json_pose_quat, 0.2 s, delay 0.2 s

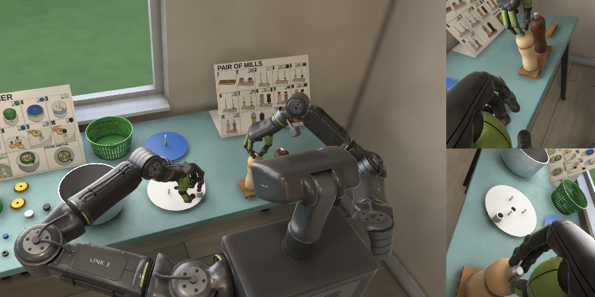R 512 -154 183, 0 -1 -100, 33 94 -1, 9, tips 15 35 124, 24 59 125, 6 59 125, -10 41 57, -22 41 52. L 371 104 218, -28 -28 -92, -71 70 0, 14, tips 18 -26 107, 17 -68 108, 6 -44 74, -10 -40 66, -22 -39 59. Base. Camera -336 341 1079, 68 -29 -67, -34 -94 6
{"right": {"position": [0.512, -0.154, 0.183], "rotation": [0.000, -0.167, -0.986, 0.005], "gripper": 0.009, "thumb": [0.015, 0.035, 0.124], "index": [0.024, 0.059, 0.125], "middle": [0.006, 0.059, 0.125], "ring": [-0.010, 0.041, 0.057], "little": [-0.022, 0.041, 0.052]}, "left": {"position": [0.371, 0.104, 0.218], "rotation": [0.185, 0.380, -0.903, 0.076], "gripper": 0.014, "thumb": [0.018, -0.026, 0.107], "index": [0.017, -0.068, 0.108], "middle": [0.006, -0.044, 0.074], "ring": [-0.010, -0.040, 0.066], "little": [-0.022, -0.039, 0.059]}, "base": [0.000, 0.000, 0.000]}

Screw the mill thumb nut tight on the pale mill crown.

{"right": {"position": [0.512, -0.154, 0.179], "rotation": [0.001, -0.569, -0.822, 0.001], "gripper": 0.000, "thumb": [0.017, 0.051, 0.118], "index": [0.022, 0.051, 0.122], "middle": [0.006, 0.051, 0.122], "ring": [-0.010, 0.042, 0.056], "little": [-0.021, 0.041, 0.052]}, "left": {"rotation": [0.185, 0.380, -0.903, 0.075], "little": [-0.021, -0.039, 0.059]}}
